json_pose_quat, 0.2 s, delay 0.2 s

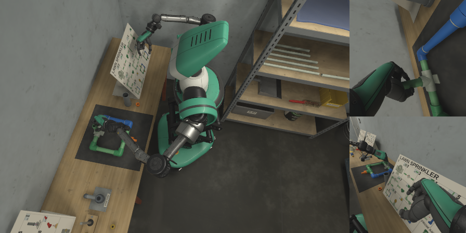R 295 -328 217, -6 50 -86, 96 26 8, 29, tips 15 16 124, 15 77 126, 6 44 74, -10 40 66, -22 39 59. L 604 123 93, 69 17 -70, -23 97 1, 9, tips 16 -30 124, 15 -65 125, 7 -45 63, -10 -43 56, -22 -42 51. Base. Camera 254 639 1305, -10 -42 -90, -99 9 7
{"right": {"position": [0.295, -0.328, 0.217], "rotation": [0.183, -0.579, -0.772, -0.189], "gripper": 0.029, "thumb": [0.015, 0.016, 0.124], "index": [0.015, 0.077, 0.126], "middle": [0.006, 0.044, 0.074], "ring": [-0.010, 0.040, 0.066], "little": [-0.022, 0.039, 0.059]}, "left": {"position": [0.604, 0.123, 0.093], "rotation": [0.383, -0.103, 0.917, 0.050], "gripper": 0.009, "thumb": [0.016, -0.030, 0.124], "index": [0.015, -0.065, 0.125], "middle": [0.007, -0.045, 0.063], "ring": [-0.010, -0.043, 0.056], "little": [-0.022, -0.042, 0.051]}, "base": [0.000, 0.000, 0.000]}

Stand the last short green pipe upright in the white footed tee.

{"right": {"ring": [-0.010, 0.041, 0.066], "little": [-0.021, 0.039, 0.059]}, "left": {"position": [0.604, 0.123, 0.090], "gripper": 0.000, "thumb": [0.017, -0.042, 0.121], "index": [0.016, -0.054, 0.122], "middle": [0.007, -0.045, 0.062]}}
